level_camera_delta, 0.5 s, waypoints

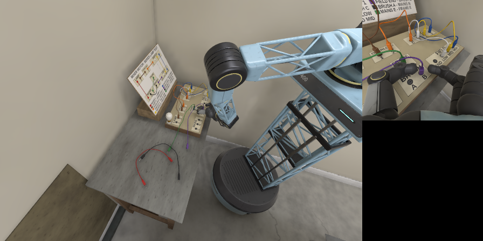R 211 845 795, -38 47 80, 89 -6 46, 23, tips 0 -24 158, 30 122 159, 0 22 160, -30 125 157. Base. Camera 1732, 5 79 61, 100 -6 0

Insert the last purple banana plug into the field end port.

R512462429486506494499t500500500i500504496m500501500r500500500
